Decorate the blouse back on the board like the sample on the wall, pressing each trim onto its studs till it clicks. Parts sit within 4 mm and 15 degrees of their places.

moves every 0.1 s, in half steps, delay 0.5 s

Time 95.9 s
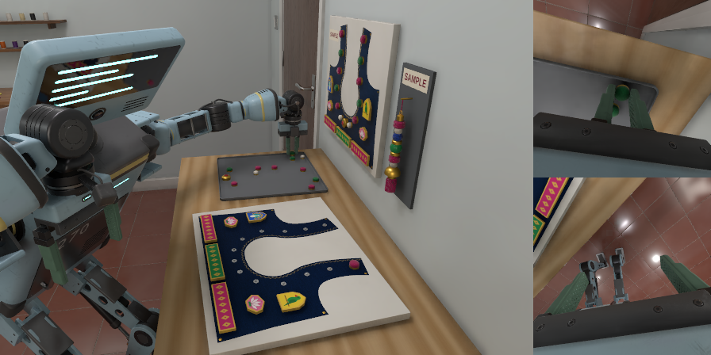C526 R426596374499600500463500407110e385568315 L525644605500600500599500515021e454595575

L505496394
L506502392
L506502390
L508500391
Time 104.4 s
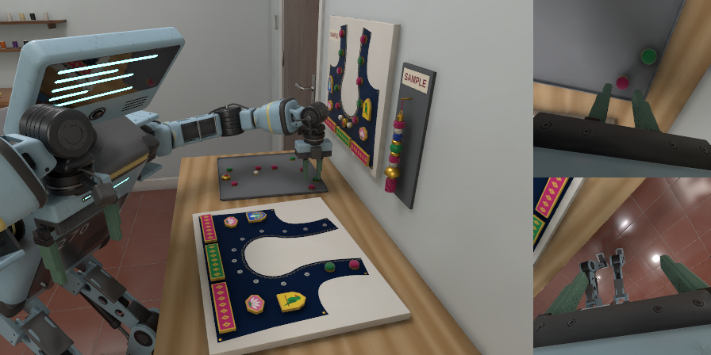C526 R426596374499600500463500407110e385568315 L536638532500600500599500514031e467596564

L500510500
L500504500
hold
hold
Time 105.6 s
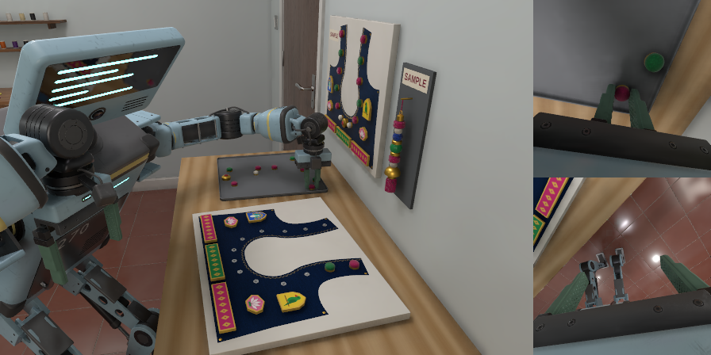C526 R426596374499600500463500407110e385568315 L536646532500600500599500514022e466599565

L494444456
L490458429e521480476
L487476410e523486471
L489488402
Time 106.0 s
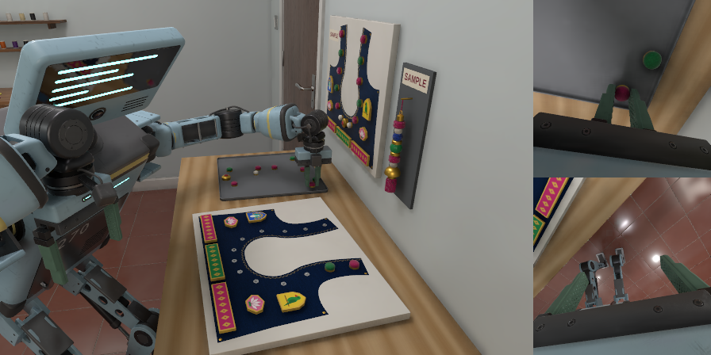C526 R426596374499600500463500407110e385568315 L536641531500600500599500514021e466597564

L487498400
L487500400
L489500402
L487500401
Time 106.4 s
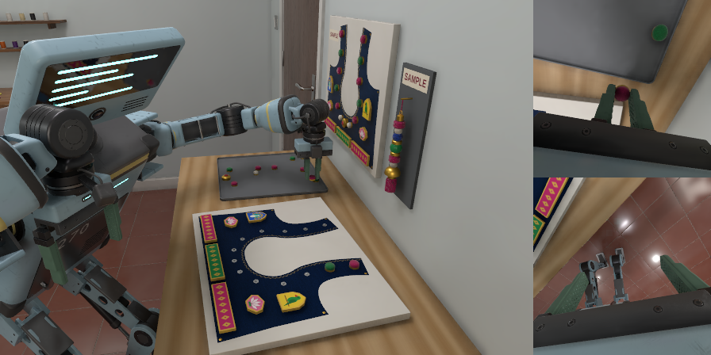C526 R426596374499600500463500407110e385568316 L534632520500600501599500514021e469594561

L487500401
L487500401
L487500401
L487500401e521494433
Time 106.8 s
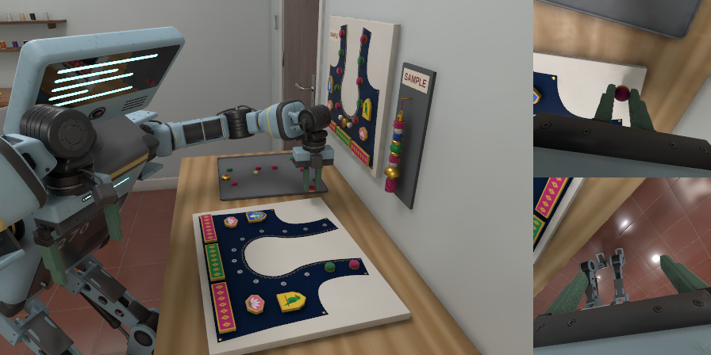C526 R426596374499600500463500407110e385568315 L531631498500600500599500514021e476594551

L487500401e518492430
L487500400e516494424
L489500400
L487500400
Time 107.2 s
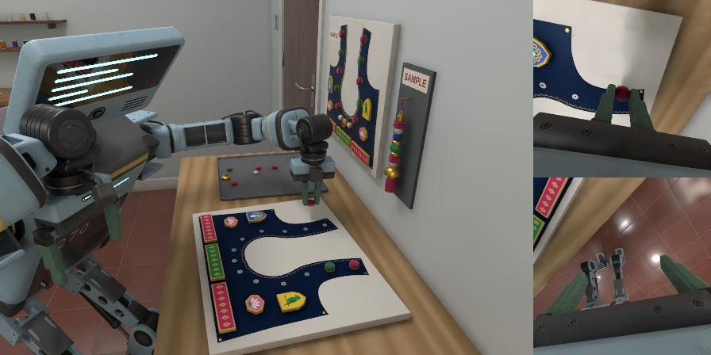C526 R426596374499600500463500407110e385568315 L528631476500600500599500514021e482595538

L487498401
L487500401
L489500407
L489500416
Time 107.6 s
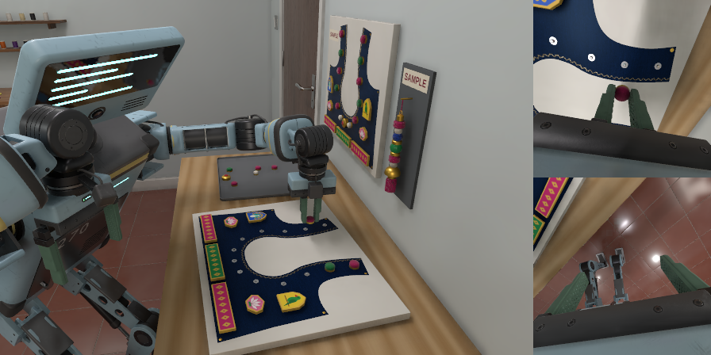C526 R426596374499600500463500407110e385568315 L524632451500600500599500514021e488593517

L490500431
L492500451
L497500471
hold
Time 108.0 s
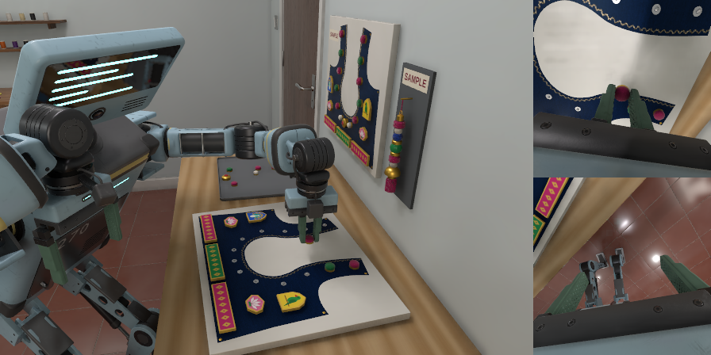C526 R426596374499600500463500407110e385568316 L522632432499600500599501514021e488592502

L499500497
hold
hold
L499524502
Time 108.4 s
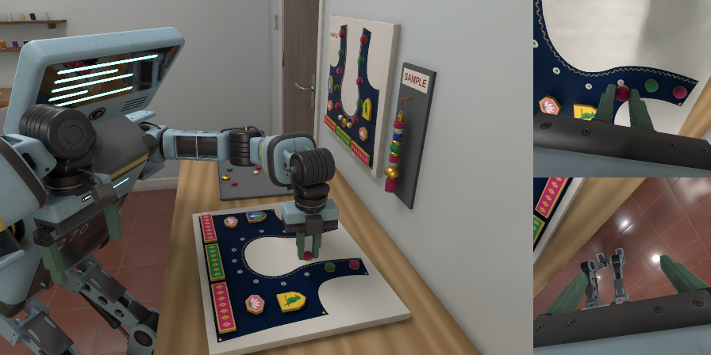C526 R426596374499600500463500407110e385568316 L520631418500600500599500514021e485591485

L498546504
L500544504
L500530500
L500522500
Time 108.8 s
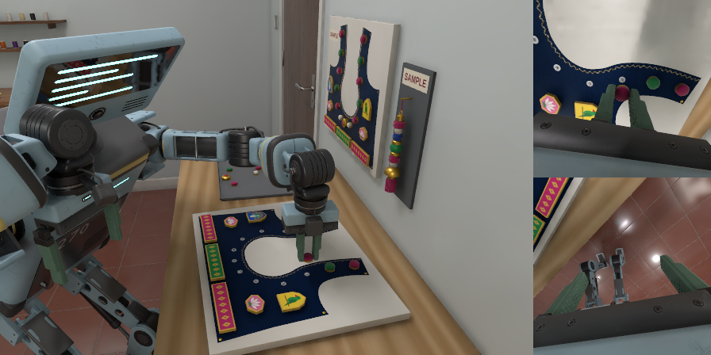C526 R426596374499600500463500407110e385568316 L520631417500600500599500514021e485591485

L500518500
L500520500
L500524500
L500528500
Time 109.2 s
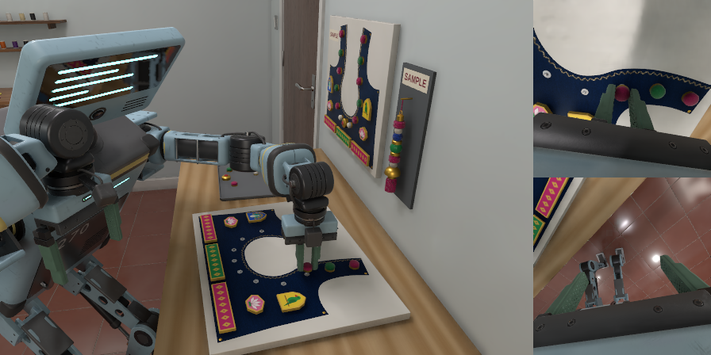C526 R426596374499600500463500407110e385568315 L519639418500600500599500514021e485594487

L500526500
L500512500
L500498500
L500494500
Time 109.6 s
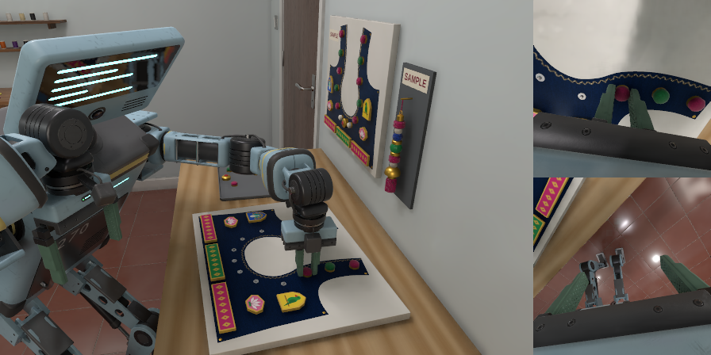C526 R426596375500600500463500407110e385568316 L519642418500600500599500514021e485596487

hold
hold
L500494500500500500510
hold
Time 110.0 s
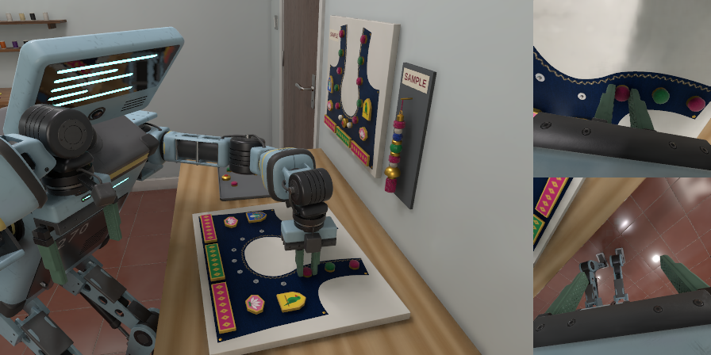C526 R426596374499600500463500407110e385568315 L519642418500600500599500514021e485596487

hold
hold
L500492500
L500476500
L495464513
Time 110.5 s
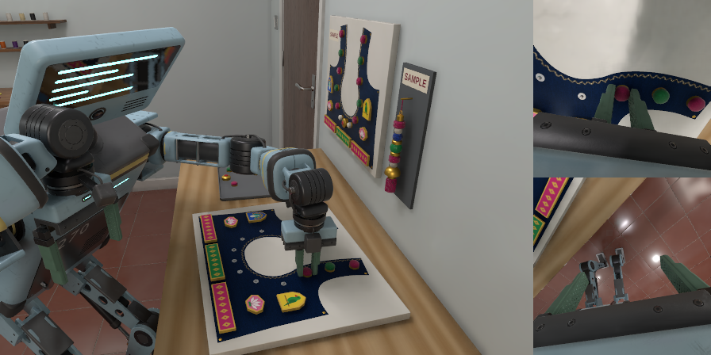C526 R426596374499600500463500407110e385568315 L519642418500600500599500514028e486596487

L485460535
L477466562
L469478585
L467492597e506488611
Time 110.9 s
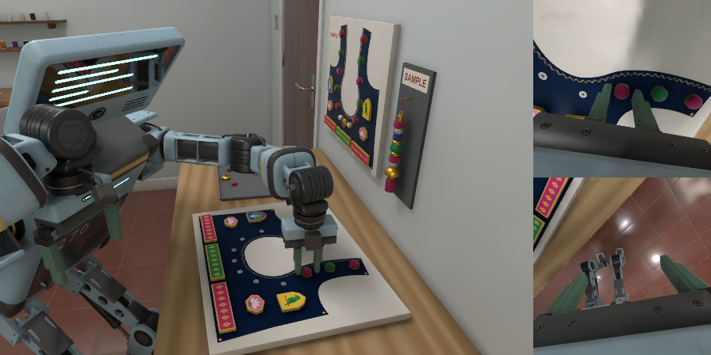C526 R426596374499600500463500407110e385568315 L519639418500600500599500514031e485595487

L462498601e499486612
L461500601e491500611
L461504601e484506602
L462500601
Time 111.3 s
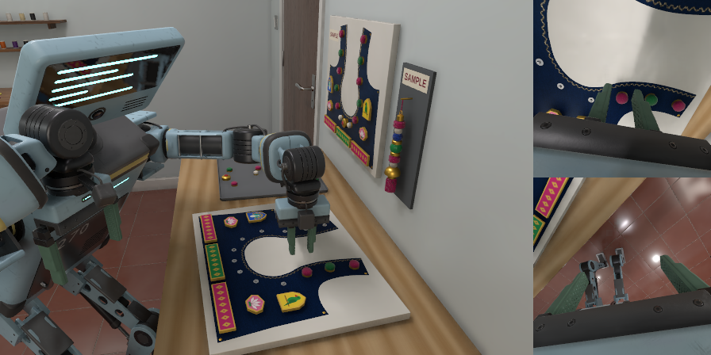C526 R426596374499600500463500407110e385568315 L515632430501600500599500514031e488593502

L462500601
L462504601
L462502601
L461500601
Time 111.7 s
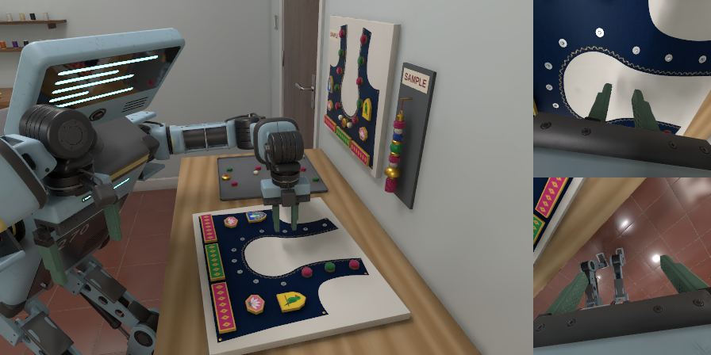C526 R426596374499600501463500407110e385568315 L508632450501600500599499514031e487592520

L462500601
L462500601
L463500599
L463502599
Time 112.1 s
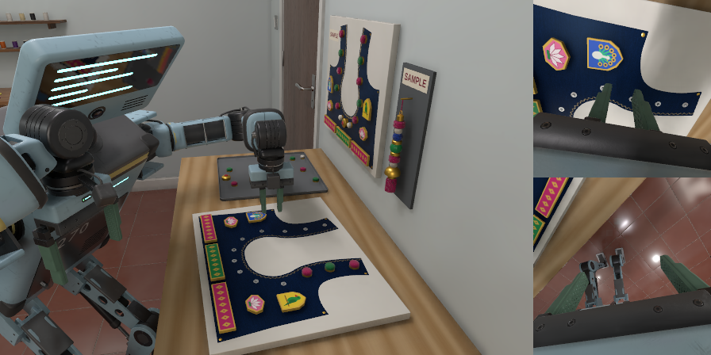C526 R426596374499600500463500407110e385568315 L499631472501600500599499514031e480593543

L462502601
L463500599
L463500599
L461500599
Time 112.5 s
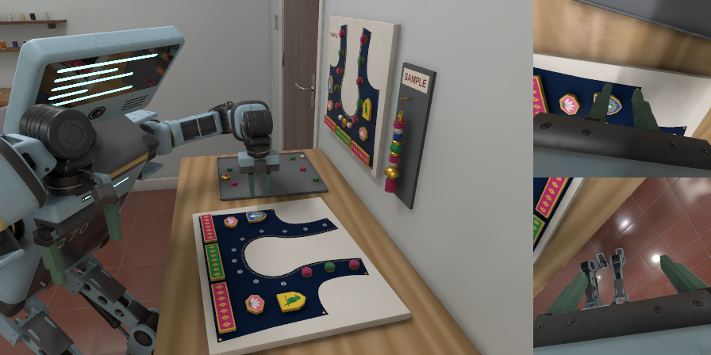C526 R426596374499600500463500407110e385568315 L491631495501600500599499514031e467594563

L461500601e391498539
L462502601500500500500e388500530
L463506599e389502521
L463514599
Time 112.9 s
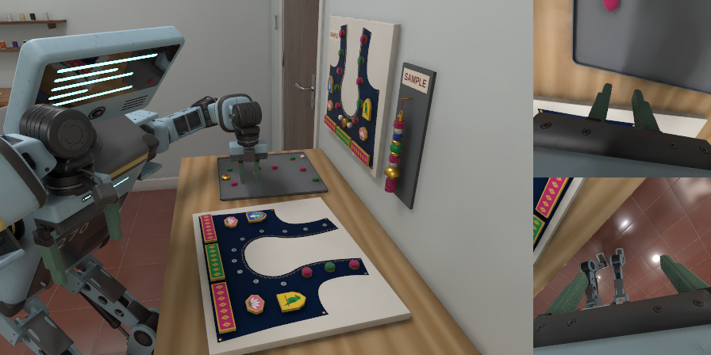C526 R426596374499600500463500407110e385568315 L483632517500600500599500514031e446593580

L463520599
L464522593
L468518582e429502494
L475514570e444506494
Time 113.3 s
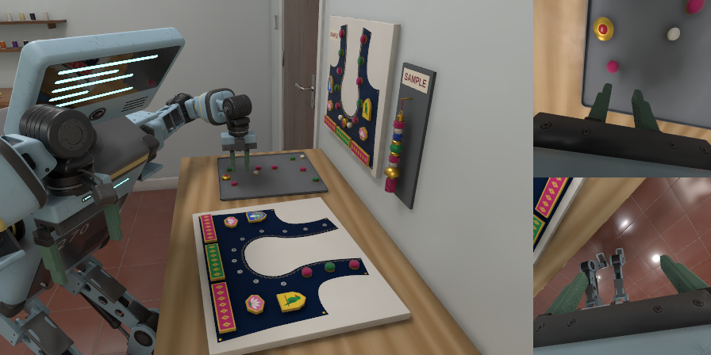C526 R426596374499600500463500407110e385568315 L475632540500600500599500514031e421592590

L481508551e461502495
L488502530e480500496
Le496502498
L499500502
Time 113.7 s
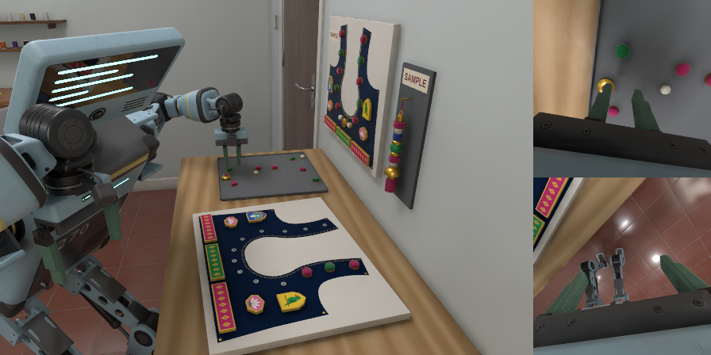C526 R426596374499600500463500407110e385568316 L466636563500600500599500514031e394592591

hold
hold
L500516500
L499534502
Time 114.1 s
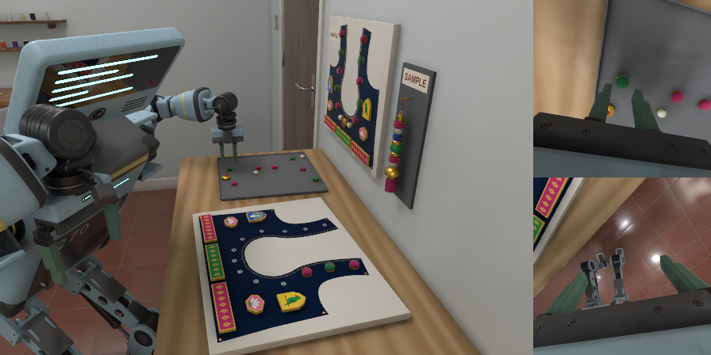C526 R426596374499600500463500407110e385568315 L463637570500600500599500514031e389592590

L499536502
L500532500
L500522500
L500510500
hold
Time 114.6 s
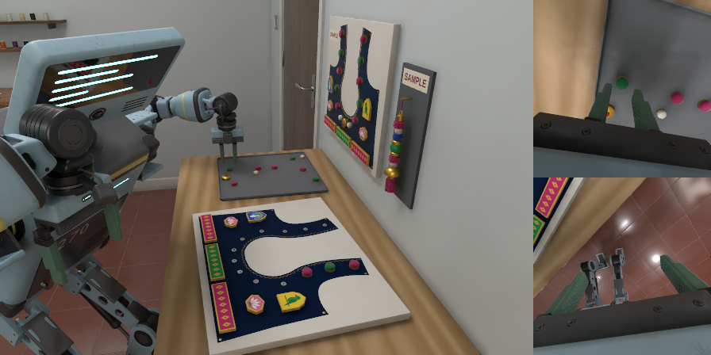C526 R426596374499600500463500407110e385568316 L463640570500600500599500514031e388592590

hold
L500500500500500500468
hold
hold
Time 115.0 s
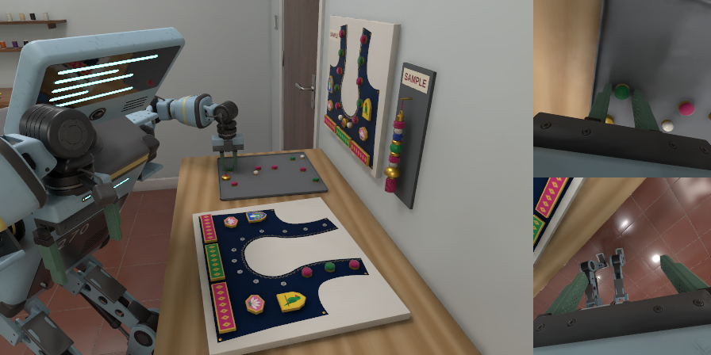C526 R426596374499600500463500407110e385568316 L463646570500600500599500514031e388592590

hold
L502498501
L502484501
L502468496e504506502
L502452486
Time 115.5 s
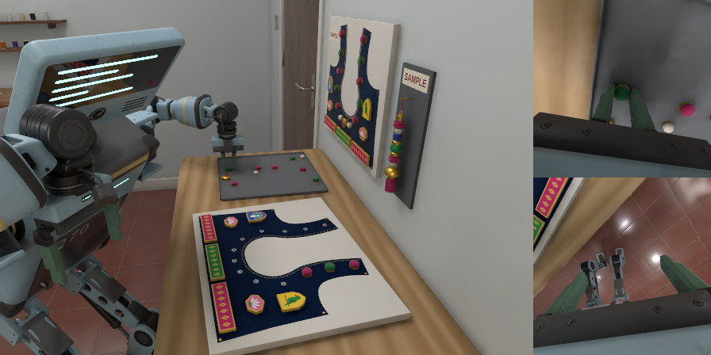C526 R426596374499600500463500407110e385568316 L463646570500600500599500514022e388592590

L509442469
L516450440
L524468415
L526484405e580502505
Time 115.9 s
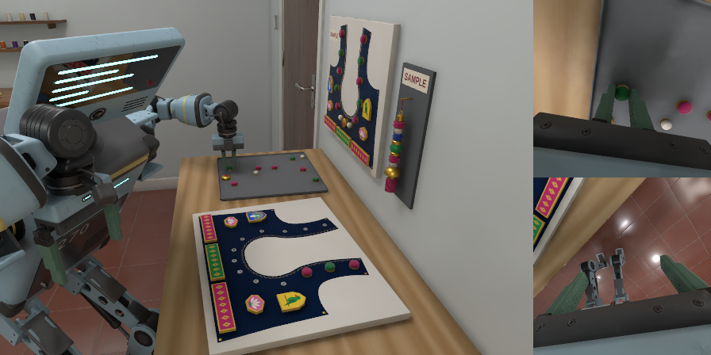C526 R426596374499600500463500407110e385568316 L463642570500600500599500514021e389593590

L528494401e588506502
L529498399e597502495
L528500397e602502490
L529500399
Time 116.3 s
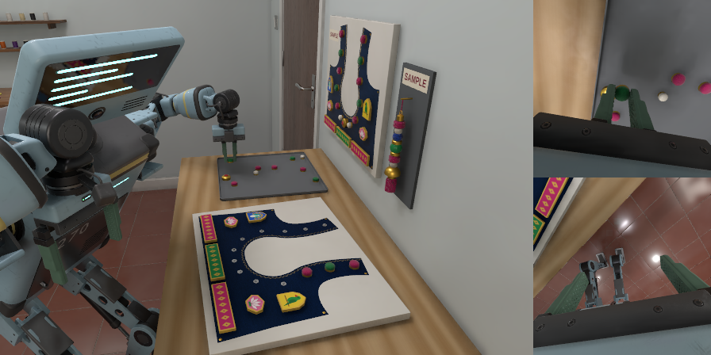C526 R426596374499600500463500407110e385568315 L467632558500600501599500514021e398591591

L528500401
L528500401
L528500401
L529500399
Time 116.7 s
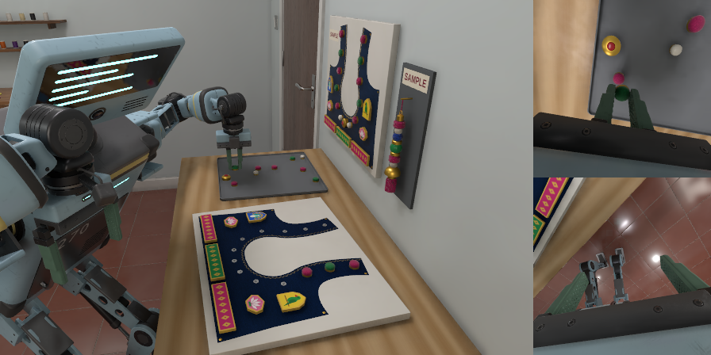C526 R426596374499600500463500407110e385568316 L472631538500600501599500514021e414591591

L527500399
L526500400e595506422
L527500399e586498417
L529500399
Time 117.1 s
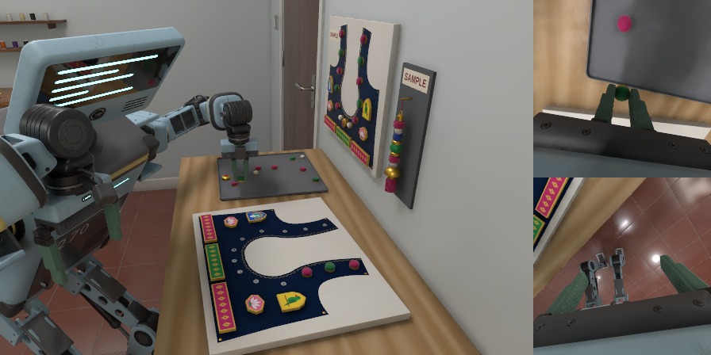C526 R426596374499600500463500407110e385568316 L478631514500600500599500514021e445593581

L528502401
L526502400
L526500400
L528498401e543484405
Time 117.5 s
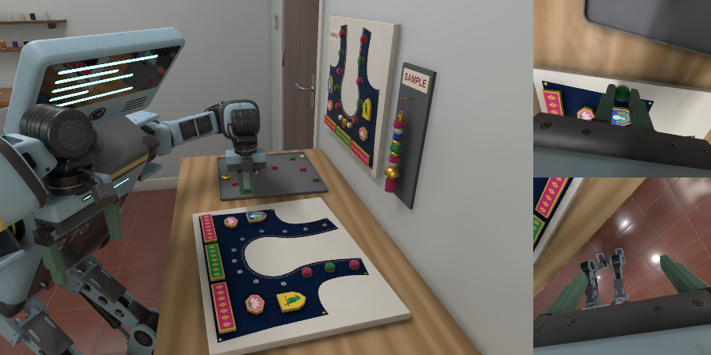C526 R426596374499600500463500407110e385568316 L484631491500600500599500514021e466595564

L528498401e534470412
L528498401e528476406
L528500401e522488405
L528500401
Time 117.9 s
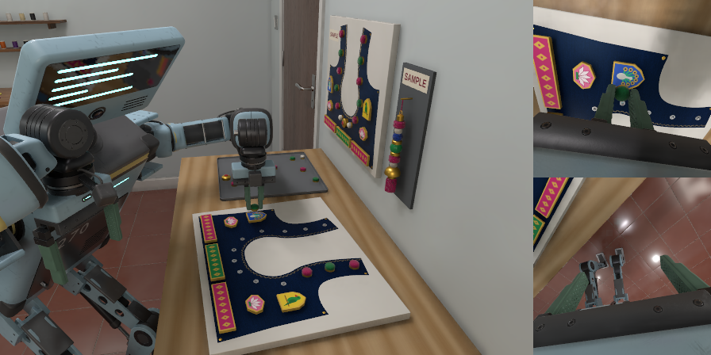C526 R426596374499600500463500407110e385568315 L490632469500600500599500514021e480596543

L526500400
L525500402
L528500401
L526500411
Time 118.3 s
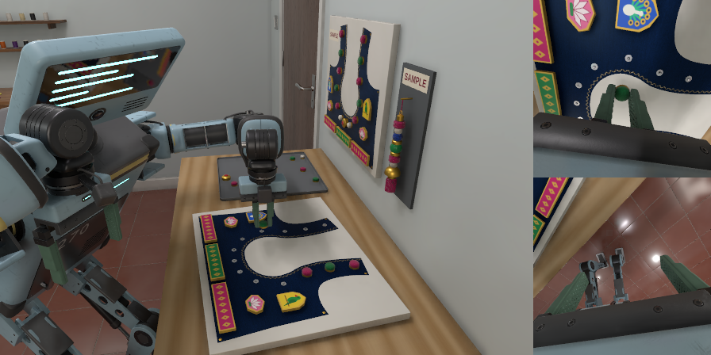C526 R426596374499600500463500407110e385568316 L495631449500600500599500514021e486591527

L521500422
L517500442
L514500460
L508498480
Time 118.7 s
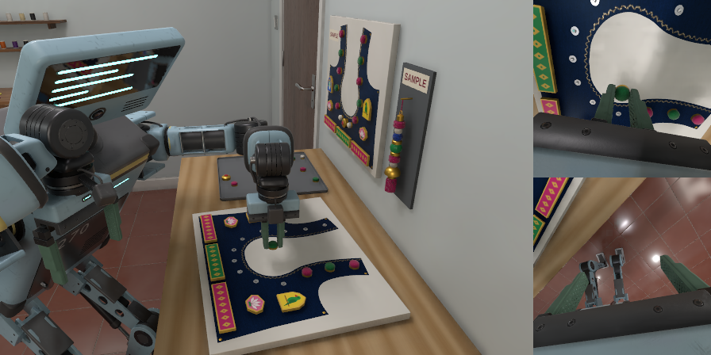C526 R426596374499600500463500407110e385568316 L502631424500600500599500514021e488590499

hold
hold
hold
L499526502
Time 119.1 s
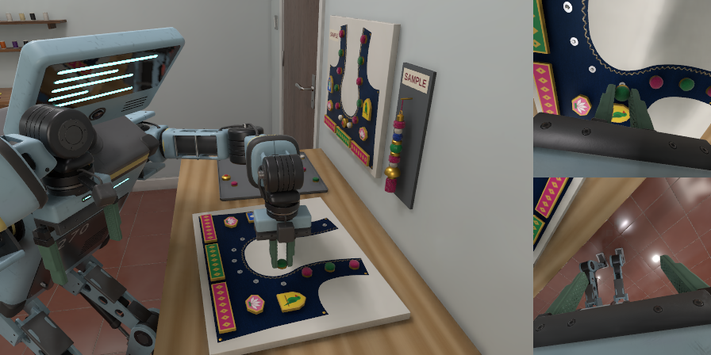C526 R426596374499600500463500407110e385568316 L505632412500600500599500514021e485589486

L498548504
L500546504
L502530501
L500522500
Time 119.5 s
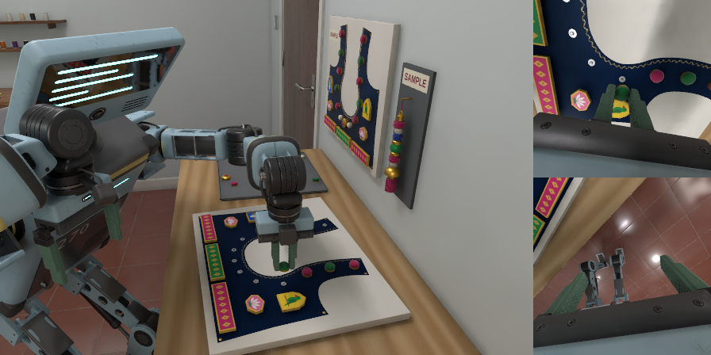C526 R426596374499600500463500407110e385568316 L506631410500600500599500514021e484588484

L500518500
L500520500
L500526500
L502528501
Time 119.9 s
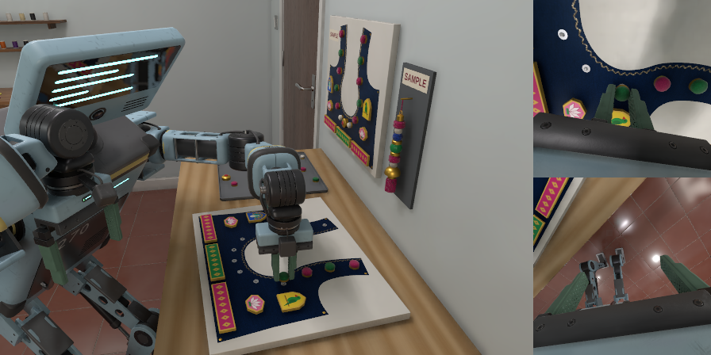C526 R426596374499600500463500407110e385568315 L506639410500600499599500514021e485592485

L502528501502500501500
L500514500
L500498500
L500494500
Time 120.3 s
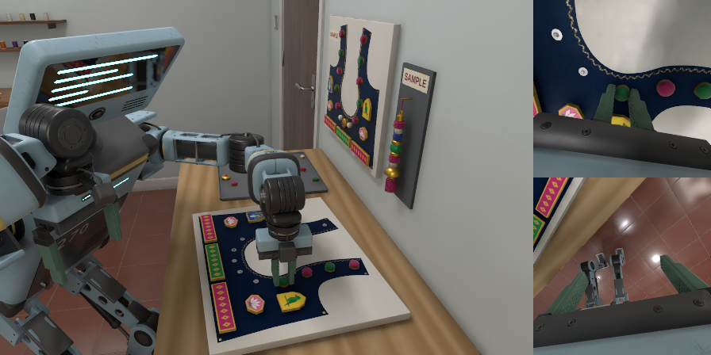C526 R425596375500600500463500407110e385568316 L506642410500600499599500514021e485594485

hold
hold
hold
L500494500500500500510
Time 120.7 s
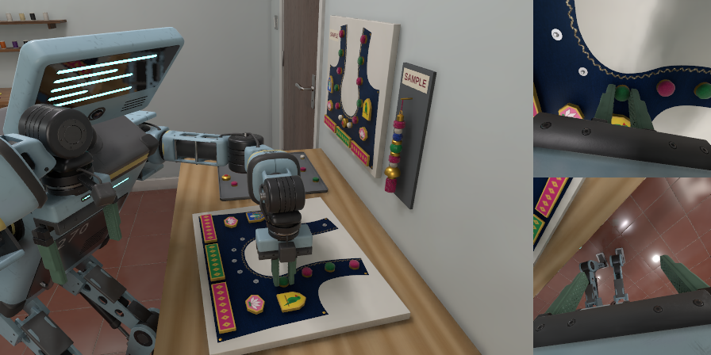C526 R426596374499600500463500407110e385568315 L506642410500600499599500514021e485594485

hold
hold
hold
L500500500
L500486500
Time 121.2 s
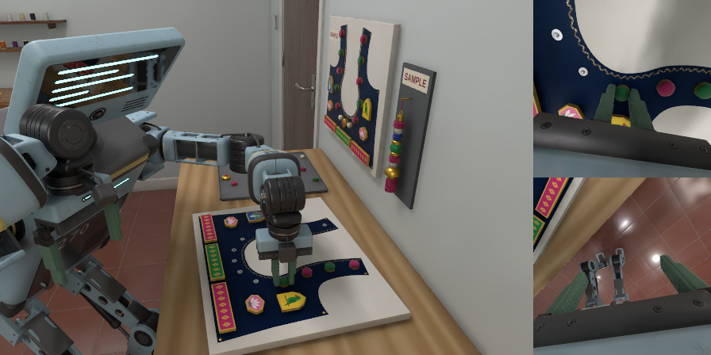C526 R426596374499600500463500407110e385568316 L506642410500600500599500514021e485594485

L498470504
L493460523
L486462548
L480472574
L475486591
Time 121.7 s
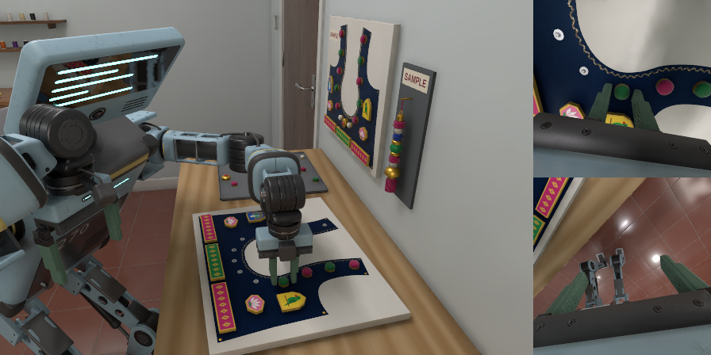C526 R426596374499600500463500407110e385568316 L506641410500600500599500514031e485593485

L472496599
L471500601
L471500601
L471502601e487500600
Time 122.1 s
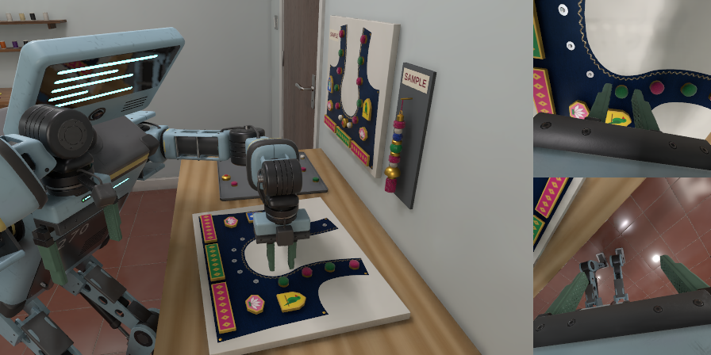C526 R426596374499600500463500407110e385568315 L504633418500600500599500514031e487590495

L471502601
L469500600
L471500601
L471502601
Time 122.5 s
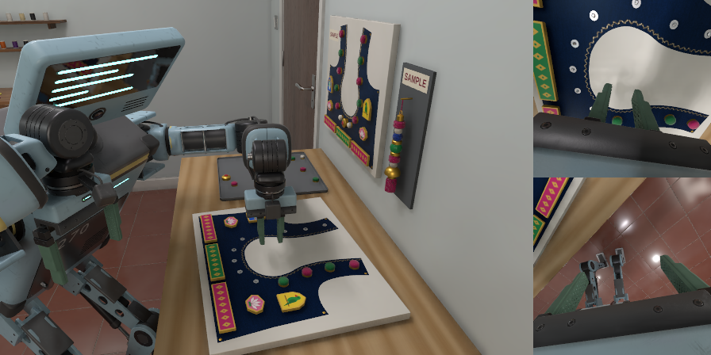C526 R426596374499600500463500407110e385568315 L499631437501600499599499514031e488591513

L471502601
L471500601
L471500601
L471500601
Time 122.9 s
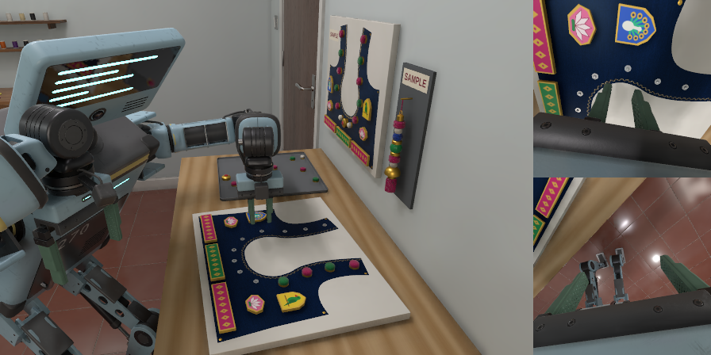C526 R426596374499600500463500407110e385568315 L492631459501600500599499514031e484592535

L472500599
L472502599
L471506601
L472510599
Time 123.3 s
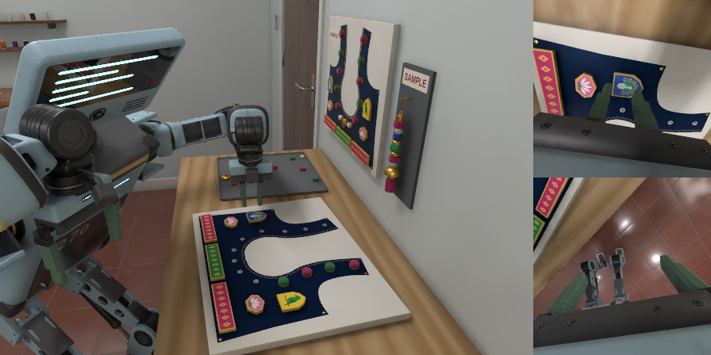C526 R426596374499600500463500407110e385568315 L485631485500600500599500514031e469593562

L473516597
L473522597
L474522589e396504533
L479516578e408506523
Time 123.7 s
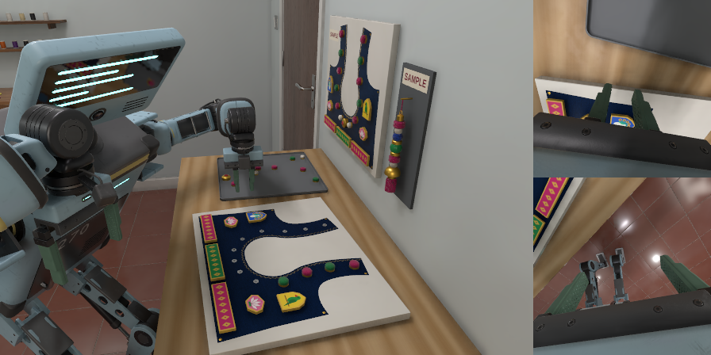C526 R426596374499600500463500407110e385568315 L480632504500600500599500514031e454594575

L484508559
L488504540
L493502521500500500500
hold
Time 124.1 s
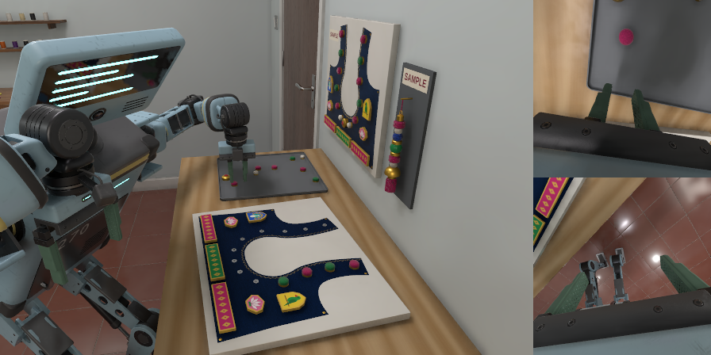C526 R426596374499600500463500407110e385568315 L473636529500600500599500514031e423593589

hold
hold
L500516500
L499534502
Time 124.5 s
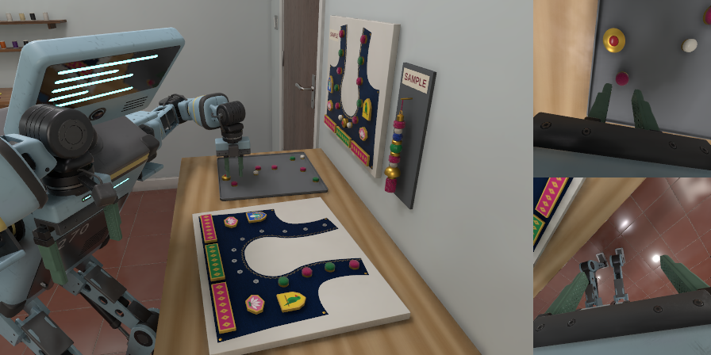C526 R426596374499600500463500407110e385568315 L470637539500600500599500514031e413593591

L499538502
L499532502
L500520500
L500510500
